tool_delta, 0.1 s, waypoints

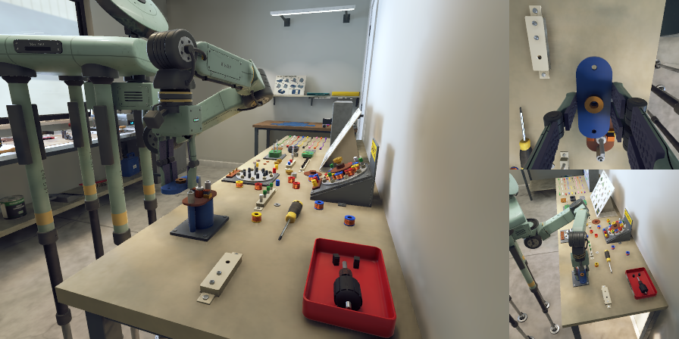R -152 170 552, 0 100 -1, -95 0 31, 40. Base. Camera 331, 0 26 97, 100 -1 0

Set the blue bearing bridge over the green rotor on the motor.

R451507478500499501494 B500500500
